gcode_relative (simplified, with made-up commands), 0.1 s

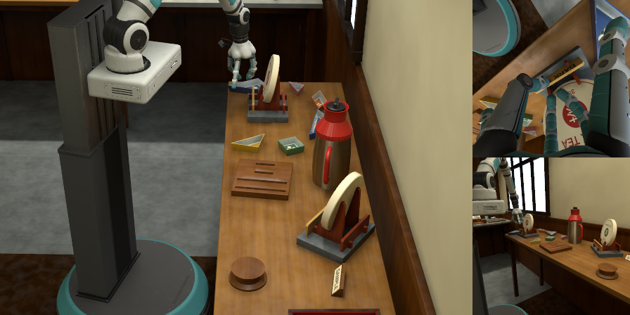R 314 491 974, 9 3 -100, 96 27 10, 21, tips 0 -19 146, 108 -35 133, 10 15 146, -10 15 146, -112 -37 129. Base. Camera 1030 -1962 2203, -25 81 -53, 96 29 0

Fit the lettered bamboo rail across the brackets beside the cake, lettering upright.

G91 G1 X-13.8 Y-3.8 Z10.0 A0.0 B0.0 C0.0 S39.4
M100 (thumb) 0.0 -3.3 0.0
M100 (middle) 1.8 2.5 -0.1
M100 (ring) -1.8 2.6 -0.1
